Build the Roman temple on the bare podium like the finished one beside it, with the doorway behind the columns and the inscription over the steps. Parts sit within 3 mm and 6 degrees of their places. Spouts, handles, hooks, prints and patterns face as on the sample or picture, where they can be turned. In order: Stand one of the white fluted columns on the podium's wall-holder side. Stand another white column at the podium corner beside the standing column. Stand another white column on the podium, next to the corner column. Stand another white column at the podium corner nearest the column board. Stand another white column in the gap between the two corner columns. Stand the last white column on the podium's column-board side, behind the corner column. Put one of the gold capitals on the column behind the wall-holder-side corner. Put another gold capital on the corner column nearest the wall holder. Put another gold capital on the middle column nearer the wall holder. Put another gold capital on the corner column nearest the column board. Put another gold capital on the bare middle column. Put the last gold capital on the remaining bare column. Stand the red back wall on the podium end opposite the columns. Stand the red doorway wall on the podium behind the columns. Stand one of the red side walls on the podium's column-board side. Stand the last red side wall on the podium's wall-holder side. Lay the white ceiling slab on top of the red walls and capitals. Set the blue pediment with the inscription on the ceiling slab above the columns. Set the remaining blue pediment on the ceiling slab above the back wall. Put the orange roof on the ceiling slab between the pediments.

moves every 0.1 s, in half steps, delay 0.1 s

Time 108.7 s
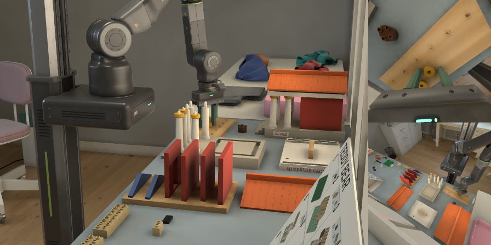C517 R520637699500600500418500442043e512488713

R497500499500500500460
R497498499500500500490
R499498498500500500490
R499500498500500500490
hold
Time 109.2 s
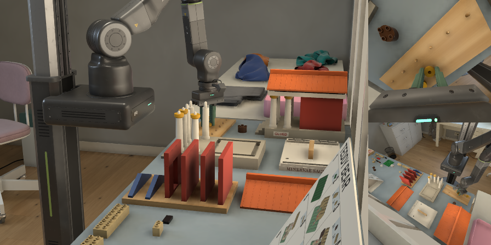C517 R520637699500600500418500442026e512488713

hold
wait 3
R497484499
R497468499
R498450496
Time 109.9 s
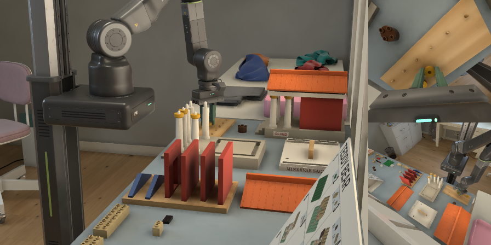C517 R520635699500600500418500442026e512487713

R497440488
R497440467
R493444444
R491442423500502500500
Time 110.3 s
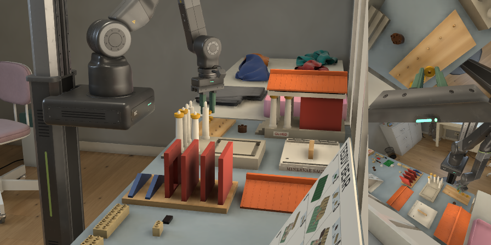C517 R520624694500600500418500442026e504476706

R486438412
R480436408500502500500
R478434407
R471434408
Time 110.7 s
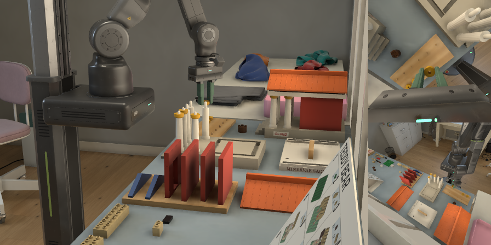C517 R517610676500600501417501443026e495464688

R468434411497502499500
R464436415
R464440422
R468454435
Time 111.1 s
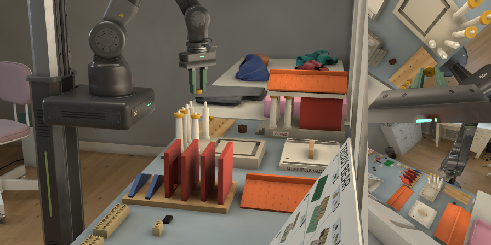C517 R510596657501600500417501444026e478454673

R474472450
R483502470
R491528484
R498536494
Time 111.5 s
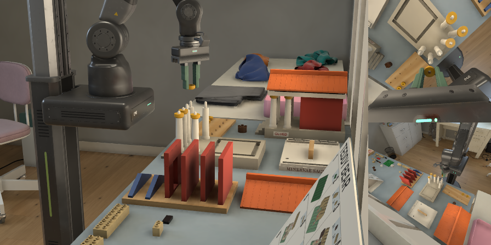C517 R505593648501600500417501444026e468451668

R499532498500502500500
R500518500
hold
hold
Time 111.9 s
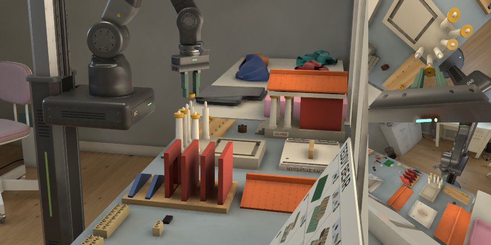C517 R505599648500600500417500445026e477454667

hold
R498500501
hold
R497504499
R499508498501500502500
R499512498
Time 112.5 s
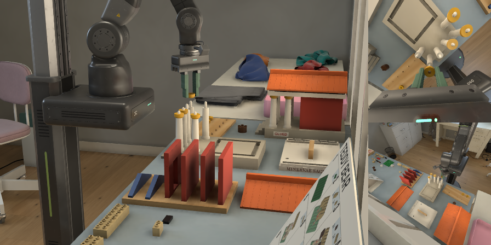C517 R505599648500600500417500445026e477454667

R500512500
R498510501
R498510501
R498512501
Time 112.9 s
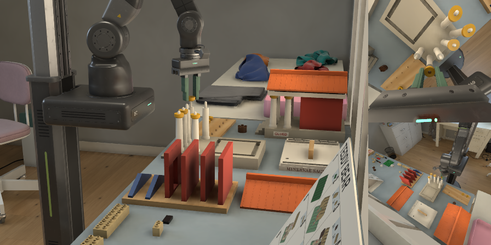C517 R505602648500600500416500445026e481455666

R500512500
R500510500
R498510501
R498512501
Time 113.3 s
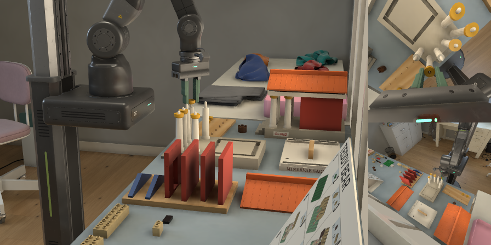C517 R505604648500600500417500445026e485457666

R498512501
R499510498
R499506498
hold
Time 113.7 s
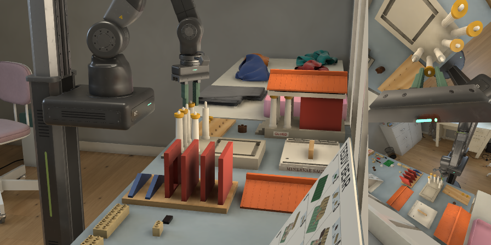C517 R505606648500600500417500445026e488459666

hold
R500500500
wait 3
R498500501500500500512
hold
hold
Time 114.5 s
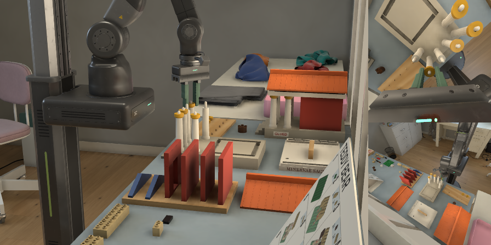C517 R505606648499600500417500445026e488459666

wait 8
R500500500
hold
hold
R498488501
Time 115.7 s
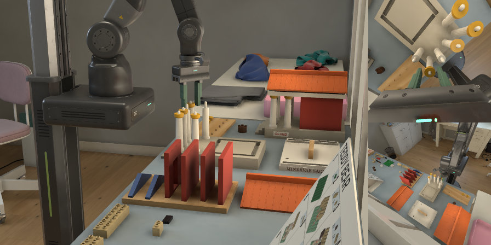C517 R505607648499600500417500445038e488459666

R498472501
R498454501
R499444503
R501452508
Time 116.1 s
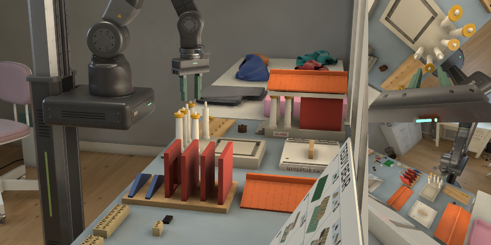C517 R505600648500600500417500445038e481455666

R507472517500502500504
R517498534500506500500
R523520553500508500505
R527534573500510500500
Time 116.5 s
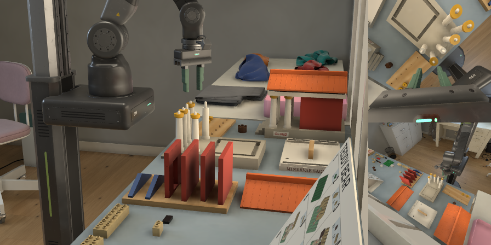C517 R507596653500600500415500447038e473452669

R530540585500514500500
R529542594502514499500
R527544597502514499500
R523544599501514497500
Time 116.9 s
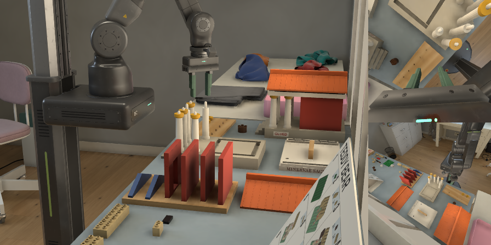C517 R514604672499600500410499455043e484457680

R520544598501514497500
R517544600502516499500
R512542599502516499500
R509542596502514499500
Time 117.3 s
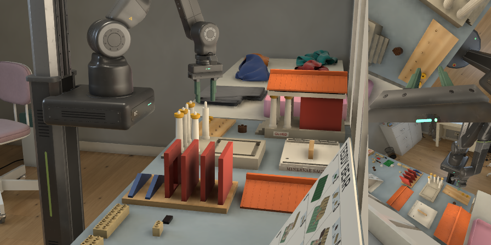C517 R518614693500600500406500466043e493465697

R505542587502512499500
R503548564502508499500
R501552539500506500500
R501546517
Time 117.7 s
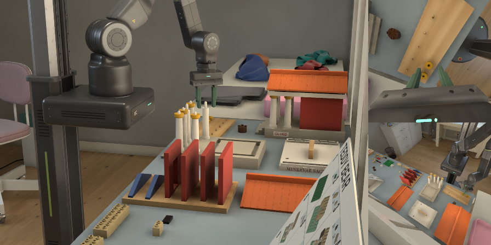C517 R519624709500600499404500473043e497474713

R500532504
R497516499
hold
hold
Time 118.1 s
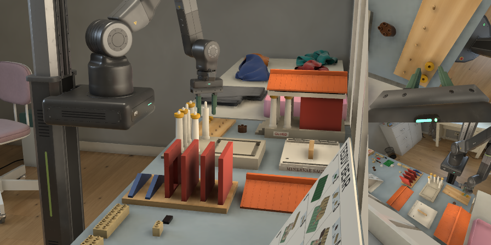C517 R519630711500600499403500474043e502481718

hold
hold
hold
R498498496
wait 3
R499508498502500499500
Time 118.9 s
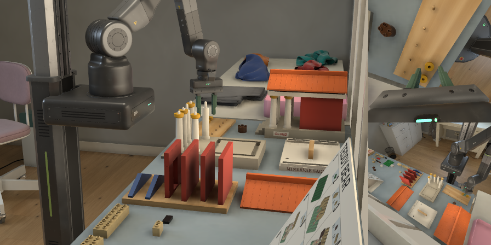C517 R519630710500600499403500474043e502480718

R499518498
R501526497
R500528500
R500526500
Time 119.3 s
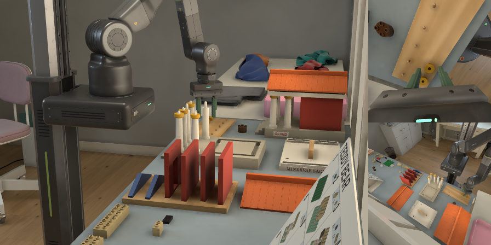C517 R519633710500600500403500474043e504484719

R499518498
R499508498
hold
hold
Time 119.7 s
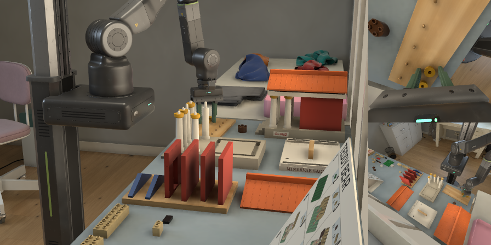C517 R519638710500600500403500474043e507488721

R497500499500500500460
R497500499500500500460
R497498499500500500460
R499498498
hold
R499500498500500500473
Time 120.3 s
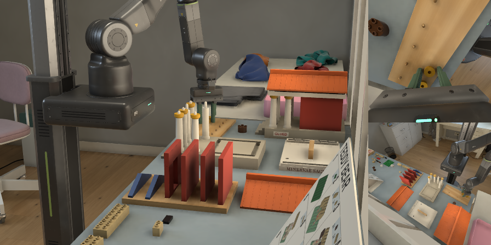C517 R519637710500600500403500474027e507488721

hold
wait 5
R497486499
R499468498
R500450496
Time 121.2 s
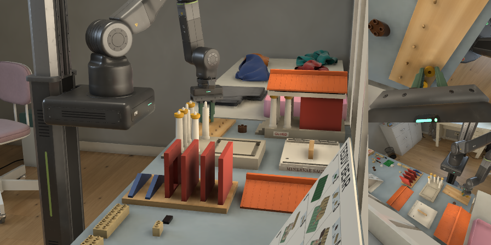C517 R519636710500600500403500474026e506487721

R498440486
R501442461500502500500
R503452436
R502454414500504500500
